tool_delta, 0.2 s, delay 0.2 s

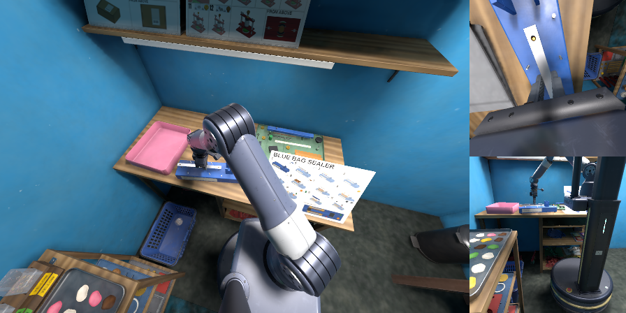R -159 730 429, -1 100 0, -8 0 -100, 17. Base. Head 14 56. Camera 1603, 0 83 56, 100 0 0

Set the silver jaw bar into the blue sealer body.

R500499519500500500483 B500500500
